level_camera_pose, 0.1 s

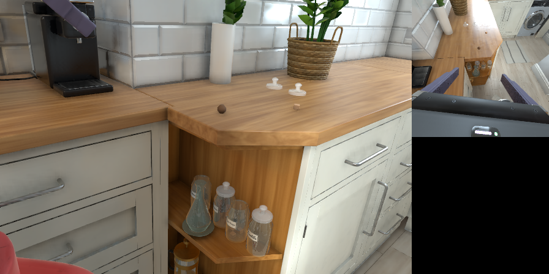R -224 29 585, 60 67 43, 49 11 -86, 128. Camera 658, 2 38 92, 100 -5 0
R444507396560567543549511414128

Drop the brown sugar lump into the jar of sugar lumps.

R444507396560567543549511414088
